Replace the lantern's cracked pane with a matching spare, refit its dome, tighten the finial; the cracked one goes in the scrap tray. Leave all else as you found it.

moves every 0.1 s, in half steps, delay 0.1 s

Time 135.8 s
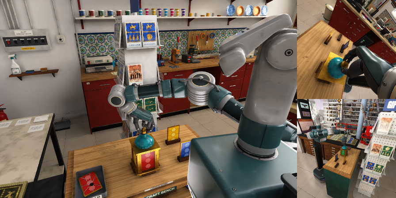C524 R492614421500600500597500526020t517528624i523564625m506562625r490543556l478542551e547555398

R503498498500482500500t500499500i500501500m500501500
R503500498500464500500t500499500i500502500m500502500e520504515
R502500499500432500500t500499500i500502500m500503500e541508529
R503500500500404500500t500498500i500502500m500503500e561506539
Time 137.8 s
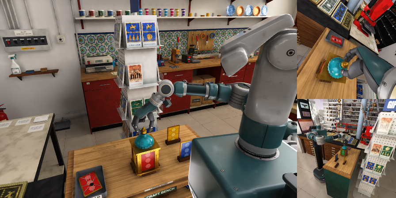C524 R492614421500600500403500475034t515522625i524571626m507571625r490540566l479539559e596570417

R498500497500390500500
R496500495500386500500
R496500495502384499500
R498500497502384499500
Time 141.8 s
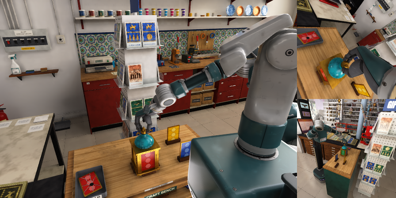C524 R492614421500600499423501564020t514529624i524564626m506564625r490543556l478542551e588531403

R499498498502608499500t506519494i498488496m500490496e420498482
R498498497503616498500e416532500
R499500498502618499500e422574523
R499500498502616499500e422604530
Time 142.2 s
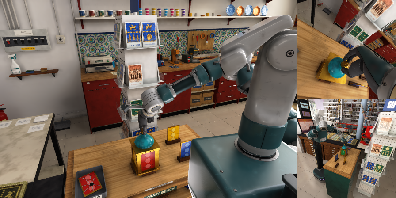C524 R492614421499600499487501599020t515529624i524565626m506564625r490543556l478542551e575532401

R499498498502616499500e420620524
R500500497500618497500e417604504
R502500499500618497500
R502500499499618496500t502520493e419524462
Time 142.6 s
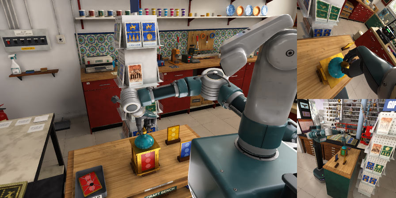C524 R492614421498600500564501577020t516529625i524564626m506563625r490543556l478542551e560553406

R502500499500610497500e426492451
R500498497502572499500
Re480496485
R503498498
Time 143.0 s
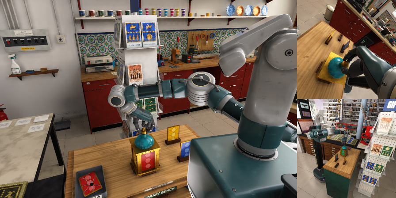C524 R492615421500600501597500525020t515529624i524564625m506563625r490543556l478542551e547555398

R503498498500500500500
Rt502515496i499491498m500494498
R503498498500498500500t501505499i500497499m500498499
R503498498500494500500t500499500i500501500m500501500
R503500498500482500500t500499500m500501500
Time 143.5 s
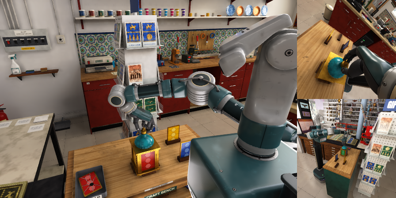C524 R492614421500600500597500526021t516528625i524564626m506564625r490543556l478542551e546554398

R502500499500466500500t500499500i499502500m500502500e517506515
R502498499500434500500t500498500i500502500m500503500e538508529
R502500499500404500500t499495500i500506500m500506500r500499501l500499501e559510540
R502498499500388500500t499496500m500506500r500499502
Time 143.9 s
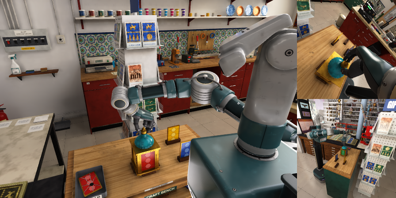C524 R492614421500600500582500557026t516525625i524567626m506566625r490543556l478542551e551555401

R500498497500386500500i500503500m500504500r500498506l501498505e582502540
R500498497502386499500r500499504l501499504e590512541
R500500497500384500500r500499507e597532543
R502500499500384500500l501498503
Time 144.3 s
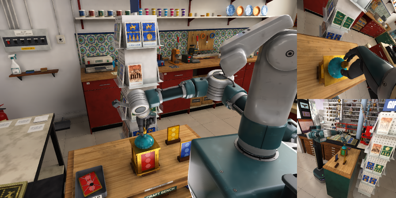C524 R492614421500600500515500599034t515522625i524571626m506571625r490541561l479540555e567555409

R502500499500386500500r500499504l501499503
R500500497500386500500
R499500498500386500500r500500501
R499500498500394500500l500500501
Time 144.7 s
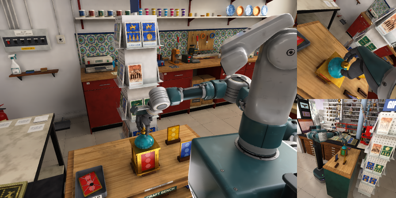C524 R492614421501600500438500579034t515522625i524571626m506571625r490540566l479539558e587561415

R499502498498402501500l500500501
R499502498498408501500
R497500500498408501500
R497500500499408498500
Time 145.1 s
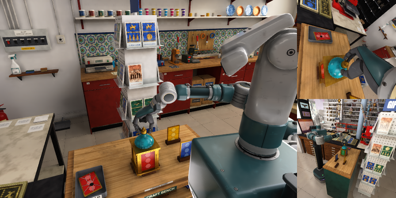C524 R492614421500600500402500521034t515522625i524571626m506571625r490540566l479539559e598569417

R496502498499406498500
R498502497500404500500e450530501
R498500497500398500500
R498498497501390502500
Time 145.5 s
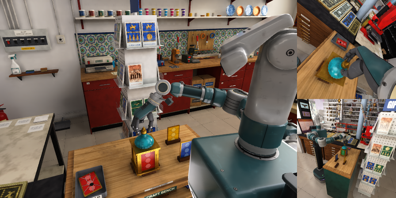C524 R492615421500600500410500456034t515522625i524571626m506571625r490540566l479539559e592578417

R496500495500386500500e387500482
R499502496500384500500
R499500496502384499500
R499500496502384499500
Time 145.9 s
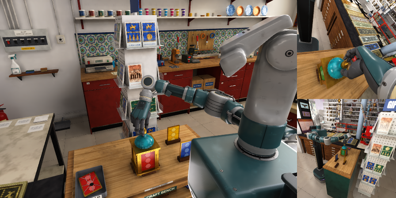C524 R491615421499600499469499405034t515522625i524571626m506571625r490540566l479539559e572578414

R499496496502412499500e398438451
R500496497503456498500
hold
hold
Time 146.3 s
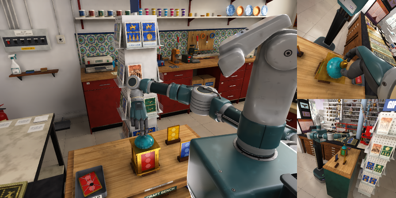C524 R491614420499600500518500402034t515522625i524571626m506571625r490540566l479539559e553570406

hold
hold
R501500494500500500500t500504500i500496500m500497500
R502500496t500506500i500494500m500496500
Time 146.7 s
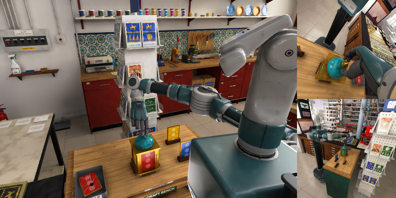C524 R491614421500600500518500402034t515522625i524571626m506571625r490540566l479539559e553570405

R503502498i500494500m500496500
Rt500505500i500494500m500496500
Rt500499500i500494500m500496501
Ri500499499m500496500
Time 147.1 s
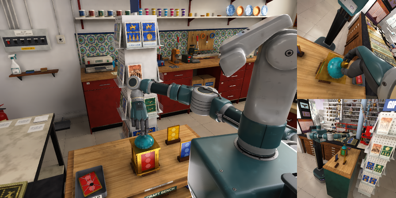C524 R491615421500600500518500402024t515526625i524565626m506566625r490540566l479539559e553570406

Rm500495500
Rm500494499
Rt500502500m500499500
Rt501510498i499496499m500497498r500500499
Rt501516496i499493499m500494497r500500497l500501498
Rt502520494i499491498m500491496l501500497
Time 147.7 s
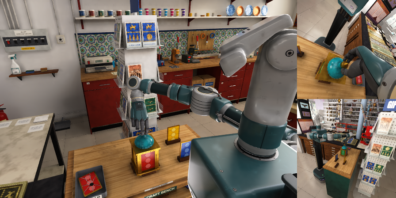C524 R491615421500600500518500402023t515526625i524564625m506563626r490540566l479539559e553570406

R500498497500504500500t501514496i499493498m500493497r500500497
R500498497500518500500r500500497l501501498
R503500498500538500500r500500497l500500498
R503500498500572500500r500500497l500500498e582504537
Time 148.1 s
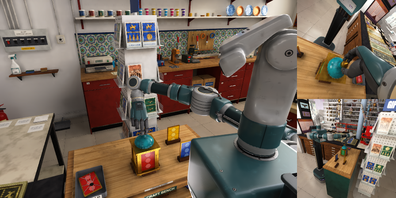C524 R491615421500600500513500401020t515527624i524563625m506562625r490540562l479539556e554570406

R502498499500600500500r500500497l500500498
R502498499501614502500t502516496i499493498m500493497l500501498e626496541
R503498498501616502500t503518495i498492498m500492497r500501497l500501498
R503498498501616502500t503519494i498491497m499491496e615472517
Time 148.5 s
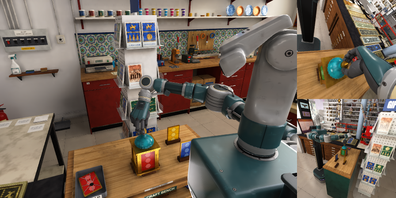C524 R491615421501600500453501412020t514527624i524563625m506562625r490540559l479540553e574570414

R502498499500614503500t504519494l500501499e596448503
R500498497500604503500r499501499l500501499e568420490
R500498497500596503500
R499498496501588502500e511388466
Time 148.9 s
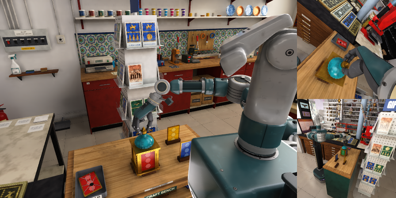C524 R491615421500600500404500471020t513528624i524563625m505562625r490541557l478541552e594560415

R499498496501580502500i499490497r500501499l500501499
R499498496502574499500e459378441
R499498496502572499500
R499498496502572499500
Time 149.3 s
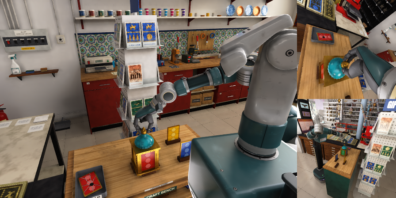C524 R492615421499600499404500528020t513528624i524563625m505563625r490542556l478542551e592537407

R499498496502572499500e442444452
R499498496502576499500t506518495i498489497r500501500e460490485
R499498496500592500500e464526513
R499498496500608500500e451552525
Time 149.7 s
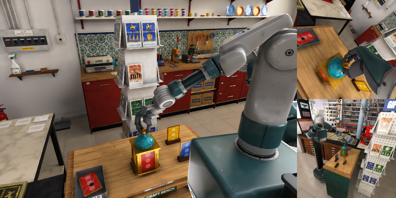C524 R492615421500600499430500572019t513529624i524563625m505563625r490543556l478542551e581524397

R498498497502616499500e437574534
R498498497502616499500e429594536
R498498497502616499500e423610532
R498498497500616497500e422622523
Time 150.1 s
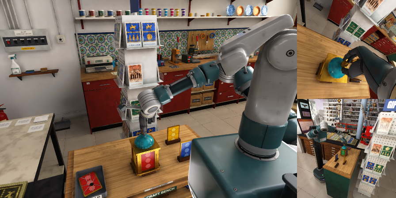C524 R492615421499600499500501600019t515529624i525564625m505562625r490543556l478542550e571537403

R498498497500616497500
R500500497499618498500
R500500497500618497500e422524462
R500498497499606498500e430492453
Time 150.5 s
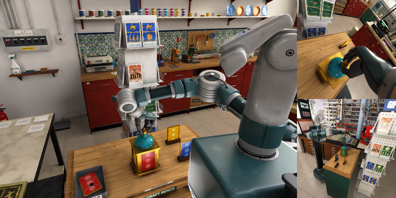C524 R492615421499600500573501568019t515528624i525563625m505562625r490543556l478542550e555556404

R500496497502566499500i497489496m501493498
hold
R502498499500504500500
Rt503515496i498489497m500493498
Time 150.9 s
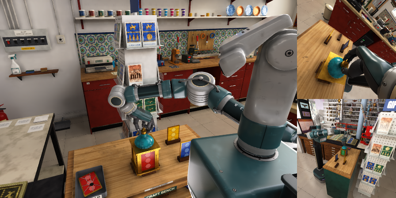C524 R492615421500600500597500525020t515528624i524564625m506562625r490543556l478542550e546555398

Rt502509498i499494498m500496499
R502498499500498500500t500503500i500498500m500499500
R500500497500492500500t500499500i500501500m500501500
R500500497500480500500i500501500m500502500
R502500499500462500500t500499500i500502500m500502500e520502515
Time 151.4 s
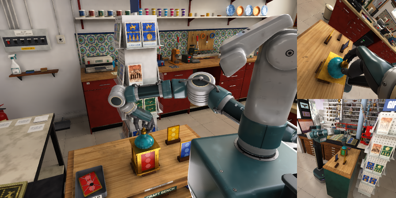C524 R492615421500600500596500526022t515527625i524565626m506563626r490543556l478542550e547555398

R502500499500430500500t500498500i500502500m500502500e541504529
R502500499500402500500t500495500i500506500m500507500r500499502l500499501e563510542
R500498497500388500500m500508499r500497503l500499503
R500498497500384500500t500498500r500496505l501498506e583504541
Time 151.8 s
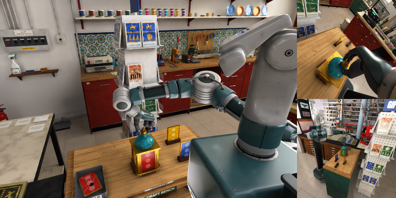C524 R492615421500600500575500566028t515524625i524568626m506566626r490543556l478542551e554555403

R500498497500384500500m500502500r500499506l501499504e593512541
R502500499500384500500r500500505e602530542
R502500499500386500500r500500503l501498503
R502500499500386500500r500500502
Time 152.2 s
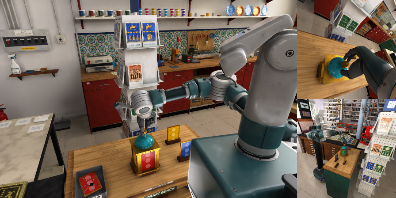C524 R492615421500600500502500600035t515522625i524572626m506572625r490540563l478540556e573557412

R500500497500384500500r500500502l500499503
R500500497500386500500
R499500498498394501500
R497500500498404501500r500500501
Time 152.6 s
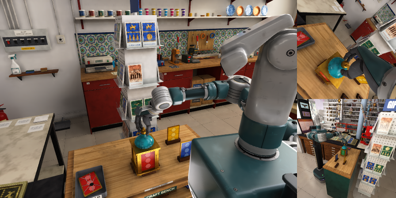C524 R492615420501600500429500570035t515522625i524572626m506572625r490540565l479539559e592564416

R497502500498408501500
R499502498500408500500
R499500498500406500500
R498500497500404500500
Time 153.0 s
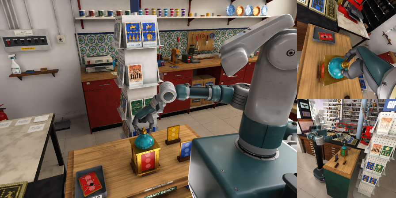C524 R492615421500600500401500511035t515522625i524572626m506572625r490540566l478539559e598572417

R498500497500402500500e444526500
R498500497500398500500
R498498497500390500500
R496502495500384500500e384490482
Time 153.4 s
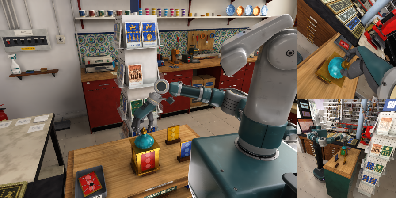C524 R492615421500600500416500445035t515522625i524572626m506572625r490540566l478539559e588579417

R496502495500382500500
R498498497502384499500
R499500496502386499500
R500498497502416499500e405450450
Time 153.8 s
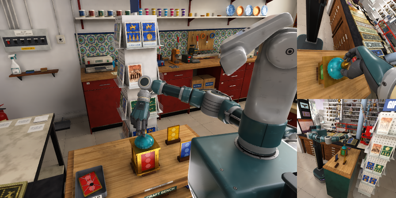C524 R491615421499600499483499402035t515522625i524572626m506572625r490540566l478539559e564577411

R502498496503460498500
hold
hold
R503500500500500500500
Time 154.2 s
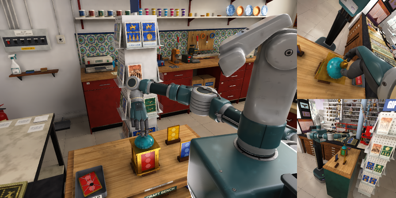C524 R491615420500600500520500402035t515522625i524572626m506572625r490540566l478539559e552570405

hold
Rt500505500i499495500m500496500
Rt500506500i499494500m500495500
R503500498i500494500m500495500
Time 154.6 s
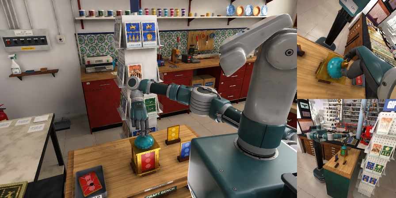C524 R491615421500600500520500402033t515523625i524571626m506571626r490540566l478539559e552570405

Ri500494500m500495500
Rt500500499i500494500m500495500
Ri500499500m500495500
Rm500494500
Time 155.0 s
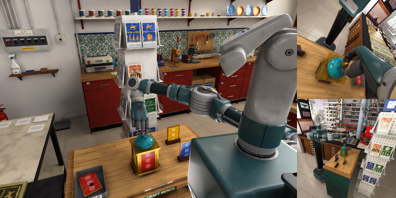C524 R491615421500600500520500402024t515526625i524564626m506565626r490540566l478539559e552570405

Rt500508499i499495499m500497499
Rt501517496i499490497m500494497r500500497l501501498
Rt502520495i498488497m500493496
R502500499500504500500m500492496r500500497l501501497
R500498497500520500500i498488496m500492496r500500497
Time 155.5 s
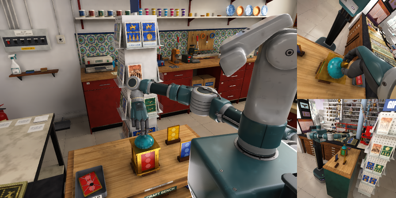C524 R491615421500600500520500402020t515527624i524563626m506563626r490540564l479539558e552570405

R500500497500540500500r500500497l500500498
R502500499500568500500r500500497l500500498e571504536
R502500499500588500500
R503500498501598502500t503521494m500491497r500500497l500501498e615500540
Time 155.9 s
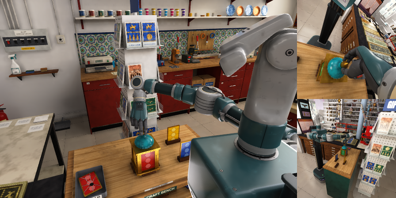C524 R491615421500600500493500400020t515528624i524563626m506562625r490540561l479540555e560571410

R503500498501600502500t504523493i497487496m499490496l500501498
R503498498501600502500t504526491i497486495m499489495r500501497l500501498e607484520
R502500499498598501500t505526491m499488495l500501498e596468509
R502500499500598503500i498485495
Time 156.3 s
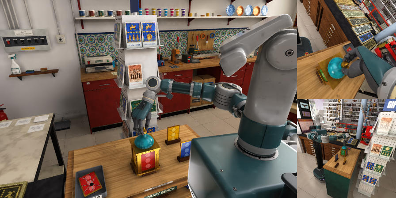C524 R491615421501600501431501428019t513528624i524563626m506562625r490540558l479541553e583569416

R502498499501598502500r499501499
R500498497501592502500e539416482
R500498497500586500500e510386467
R500498497500580500500t506525491i496484494r500502499
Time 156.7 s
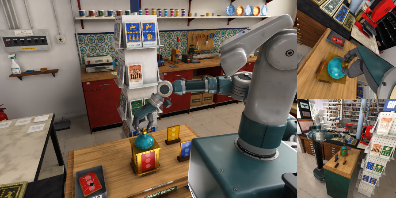C524 R492615421500600500401500487019t513529624i525563626m505562625r490541556l478542551e596556415

R499498496502576499500e459374441
R501498494502574499500
R502498496502574499500e437410435
R500500497502576499500e450456463
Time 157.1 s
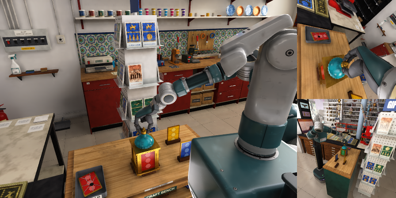C524 R492615421500600499409500540019t514529624i524563626m505563625r490543556l478542551e589532403

R500500497503578500500e461498492
R500498497503578500500e466524512
R502498499502580499500t508524492m500487494e461534515
R502498499502576499500e456532512
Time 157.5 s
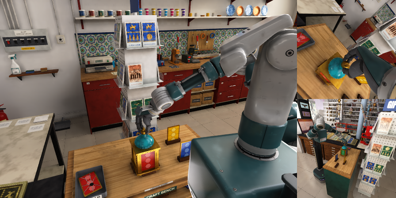C524 R492615421499600500442500581019t512529624i524563626m505563626r490543556l478542551e581528400

R500498497502550499500
Rt510524491
R503498498
Rt513525491
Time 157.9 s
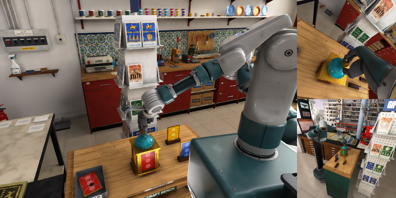C524 R492615421499600500474500597019t510529624i524562626m505563625r490543556l478542551e575532401

R503498498499504498500
R503498498499514498500e495516509
R503498498500524500500e488528514
R503498498500530500500e484532515
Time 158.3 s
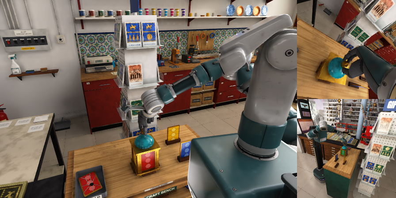C524 R492615421500600500477500597019t512529624i524563626m505563625r490543556l478542551e575533402

R503498498500530500500e483532514
R500498497500520500500
Rt511525491i496482493m500491496
hold
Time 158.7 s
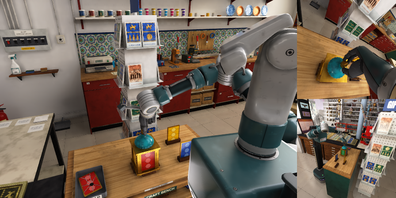C524 R492615421499600500495500600018t513529624i524563626m505560624r490543556l478542551e572538404

hold
R499498496500512500500e492518506
R499500496500524500500e486532511
R500500497500530500500e483540514
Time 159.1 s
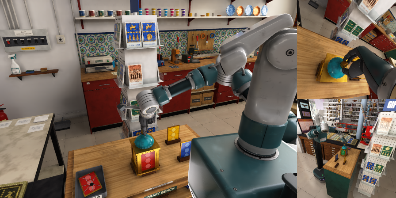C524 R492615421500600500498500600018t513529624i524564626m505561624r490543556l478542551e572539404

R500500497500528500500e481538512
Rt512526491
R500498497500508500500
hold
